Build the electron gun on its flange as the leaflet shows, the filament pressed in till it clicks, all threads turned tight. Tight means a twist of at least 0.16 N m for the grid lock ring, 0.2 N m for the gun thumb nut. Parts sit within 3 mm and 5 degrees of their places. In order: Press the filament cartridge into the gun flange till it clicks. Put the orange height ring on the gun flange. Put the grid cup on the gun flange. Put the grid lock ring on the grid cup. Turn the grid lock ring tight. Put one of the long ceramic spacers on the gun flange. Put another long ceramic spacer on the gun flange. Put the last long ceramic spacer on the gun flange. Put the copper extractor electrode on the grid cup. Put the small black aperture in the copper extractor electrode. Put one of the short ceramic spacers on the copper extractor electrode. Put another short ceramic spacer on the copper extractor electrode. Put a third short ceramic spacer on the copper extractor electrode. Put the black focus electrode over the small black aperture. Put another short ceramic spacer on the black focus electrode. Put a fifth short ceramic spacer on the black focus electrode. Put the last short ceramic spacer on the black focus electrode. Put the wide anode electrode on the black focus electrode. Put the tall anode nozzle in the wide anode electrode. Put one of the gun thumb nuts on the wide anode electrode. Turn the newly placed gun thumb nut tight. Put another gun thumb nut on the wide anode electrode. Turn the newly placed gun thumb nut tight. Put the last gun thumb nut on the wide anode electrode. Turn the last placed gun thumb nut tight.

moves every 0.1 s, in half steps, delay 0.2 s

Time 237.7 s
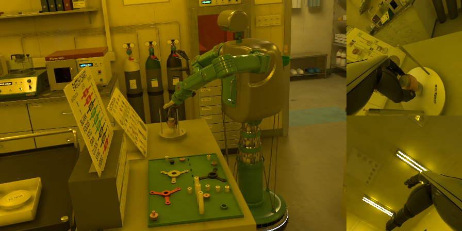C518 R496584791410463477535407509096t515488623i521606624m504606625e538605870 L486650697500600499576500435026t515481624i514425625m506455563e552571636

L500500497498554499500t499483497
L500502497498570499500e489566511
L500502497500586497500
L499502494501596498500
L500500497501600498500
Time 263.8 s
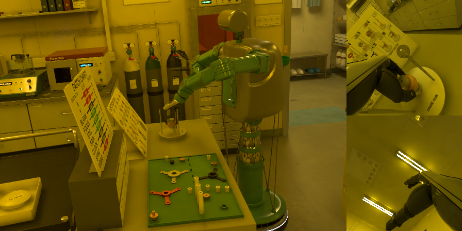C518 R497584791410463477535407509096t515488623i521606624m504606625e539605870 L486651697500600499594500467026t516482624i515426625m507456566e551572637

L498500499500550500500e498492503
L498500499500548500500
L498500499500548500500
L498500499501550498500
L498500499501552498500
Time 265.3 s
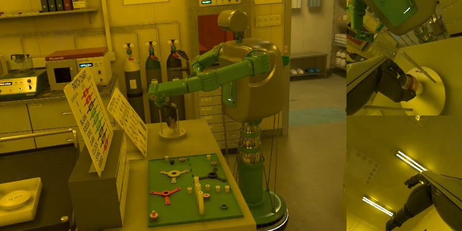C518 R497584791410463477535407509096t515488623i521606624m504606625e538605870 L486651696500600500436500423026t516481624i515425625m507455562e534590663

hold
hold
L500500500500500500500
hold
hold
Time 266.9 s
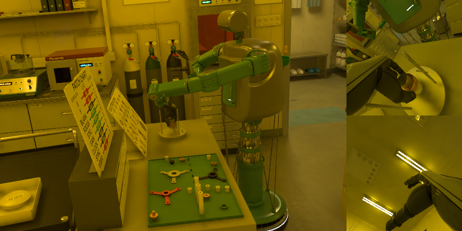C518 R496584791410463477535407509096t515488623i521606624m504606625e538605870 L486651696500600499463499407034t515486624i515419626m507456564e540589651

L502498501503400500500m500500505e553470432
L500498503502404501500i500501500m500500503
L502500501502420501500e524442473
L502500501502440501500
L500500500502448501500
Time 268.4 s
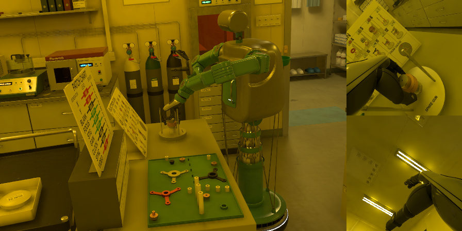C518 R497584791410463477535407509096t515488623i521606624m504606625e538605870 L486651696500600500599500516036t515488624i515418626m507457574e547578641

L500502500500402500500e452516571
L502502501498422499500e461504566
L502500501498448499500
L502500501498472499500
hold
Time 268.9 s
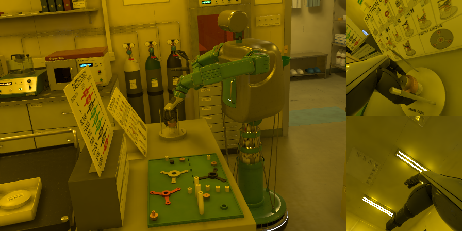C518 R496584791410463477535407509096t515488623i521606624m504606625e539605870 L486651696500600501564500577036t515488624i515418626m507457574e537581656

hold
L500500500
Lt500498500i500502500
Lt500495500i500505500
hold
Lt500496500i500505500
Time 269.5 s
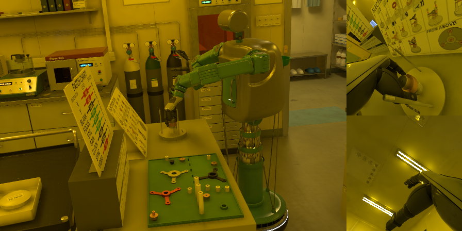C518 R497584791410463477535407509096t515488623i521606624m504606625e539605870 L486651696500600500558500582032t515486624i515422626m507457574e536581657

Lt500496500i500506500
Lt500501500i500506500
L500500500500502500500t500495500i500506499
L500500500500514500500t501487498i501513497m500500497
L502502501500532500500t501480496i502518495
L500500500500560500500m500500497e523482457
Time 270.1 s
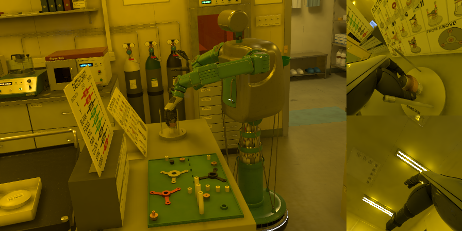C518 R496584791410463477535407509096t515488623i521606624m504606625e539605870 L486651696500600500561500579027t515483625i515426626m507457573e537581656

L500500500500586500500t501481496i503520495m500500497
L500500500500600500500m500500497e548478433
L500500500501604498500i502519496m500500497
L500500500501604498500m500500497e548480446
L501500498503600500500
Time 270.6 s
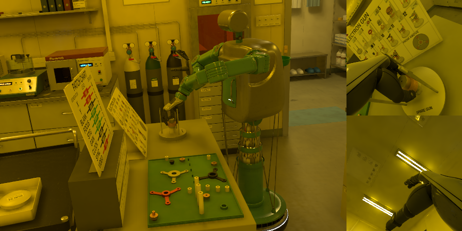C518 R497584791410463477536407509096t515488623i521606624m504606625e539604870 L486651697501600499599499515026t516482624i516426625m507457568e546576642

L501500498503584500500m500500497e525470479
L500500497502564501500
L498500499500552500500e504484498
L498500499501550498500t499482496i503520495m500499498e502500497
L498500499501546498500
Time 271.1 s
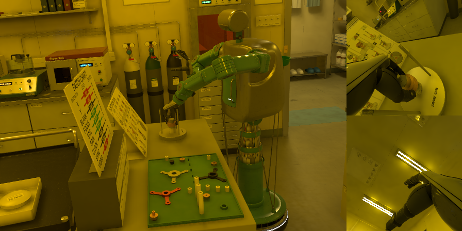C518 R497584791410463477535407509096t515488623i521606624m504606625e539605870 L486651697500600499584500446026t516482624i515426625m507457564e552570637

L498500499500540500500
L498500499500524500500
hold
L500498500500502500500
hold
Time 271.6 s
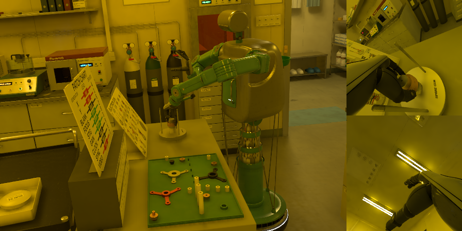C518 R497584791410463477535407509096t515488623i521606624m504606625e538605870 L486651697500600500566500425026t517482624i515426625m507456563e552574636

Lt497478495i502523494
Lt499467490i505534488
Lt500462487i506538485
L500500500
L500500500500500500500t504462487i496536485
Lt508462487
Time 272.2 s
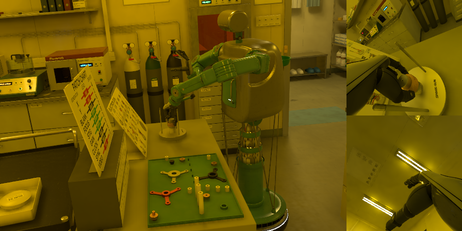C518 R497584791410463477535407509096t515488623i521606624m504606625e538605870 L487651697500600500566500425025t511481624i518427625m507456563e552574636

hold
hold
hold
hold
L495500496500504500500
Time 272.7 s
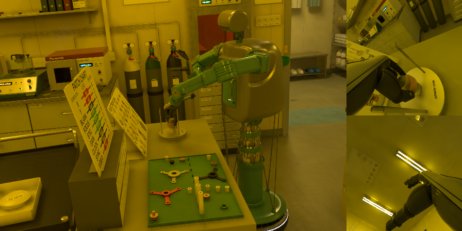C518 R497584791410463477535407509096t515488623i521606624m504606625e538605870 L486651697500600500566500424025t513482624i517427625m507456563e552574636

L495500496500510500500
L495500496499512502500
L495500496500512503500t506461487m500499500
L495500496502512501500
L497498498500512500500
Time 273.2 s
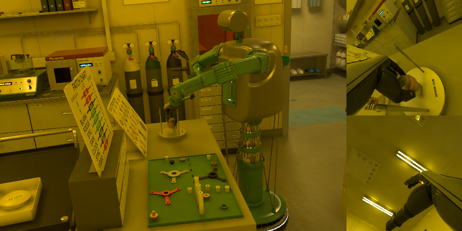C518 R497584791410463477535407509096t515488623i521606624m504606625e538605870 L486651697500600500559500419025t516482624i516427625m507455563e552577636

L497500498500508500500
hold
hold
hold
L500500497502506501500
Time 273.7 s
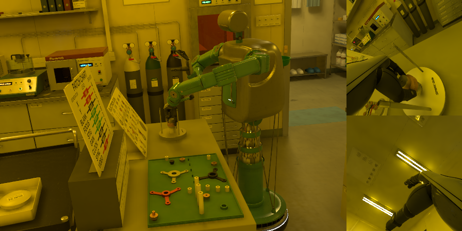C518 R497584791410463477535407509096t515488623i521606624m504606625e538605870 L486651697500600500554500416026t518482624i515427625m507455563e552579636

L500500497502512501500t501461486
L497500498500516500500
L498500499500516500500
L498500499500516500500t498462487
L498500499500514500500
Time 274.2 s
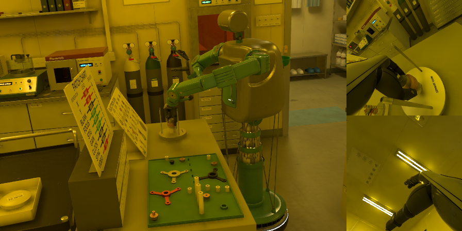C518 R497584791410463477535407509096t515488623i521606624m504606625e538605870 L486651697500600500544500410025t521481624i514427625m507455563e551581637

L498500499502512501500
L498500499502508501500t495462486i506538485
L498498499499506502500
L500500500500500500500
hold
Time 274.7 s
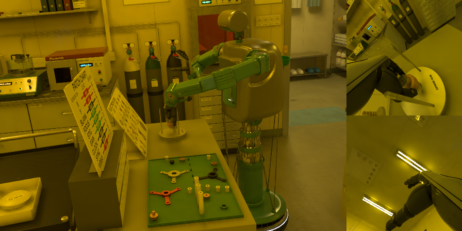C518 R497584791410463477535407509096t515488623i521606624m504606625e538605870 L486651696500600500538500407025t521481624i517427625m507455563e551583637

Lt495462487
hold
hold
Lt496471491i501530490
Lt499490498i500510498
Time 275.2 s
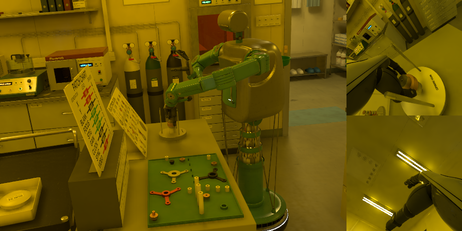C518 R497584791410463477535407509096t515488623i521606624m504606625e538605870 L486651697500600501539500408025t518481624i518427626m507455563e551583637

Lt501500500i501500500
Lt501501500i502499500
Lt500501500i501498500
L500498500t500501500
L500484500t499506500i500495500m500501502
L500464500t498508500i499492500m500501505
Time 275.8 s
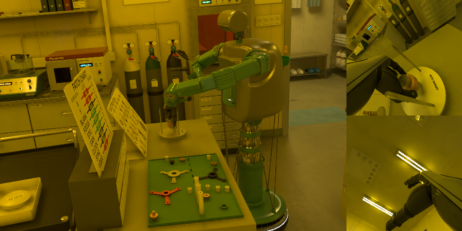C518 R497584791410463477535407509096t515488623i521606624m504606625e538605870 L486651697500600501538501408030t519484624i518424626m507455563e551583637

L500434500t497505500i498494500m500500506
L500410500t497501500i498498500m500500506e508452493
L501396496i498501500m500500505e511446493
L503402487m500501505e513452493
L509430456500496500500t499499500
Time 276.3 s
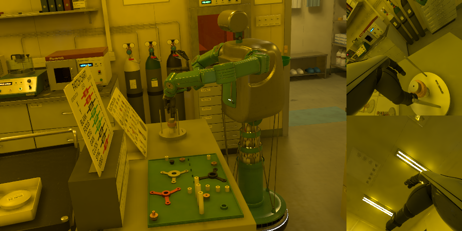C518 R497584791410463477535407509096t515488623i521606624m504606625e538605870 L486632696500600501538501408038t516490624i516417626m507456571e553574636

L514468427500492500500
L518512412501492498500
L516544411501490498500
L516558411498488499500e541524471
L518558412498488499500e544522473
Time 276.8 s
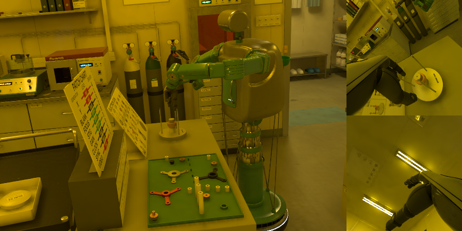C518 R497584791410463477535407509096t515488623i521606624m504606625e539605870 L490629676500600501545501411037t515489624i515418626m507456574e563574628

L518558412500488500500e541526477
L517558414500490500500e535526482
L516554421500490500500
L513548431500490500500
L510536449
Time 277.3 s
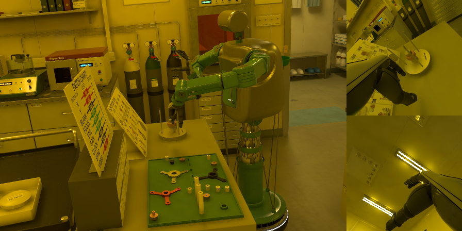C518 R497584791410463477535407509096t515488623i521606624m504606625e538605870 L494642656500600501553501415037t515489624i515418626m507456574e573580622

L506522469497496500500
L503510487
L501502496
L500500500500500500500
hold
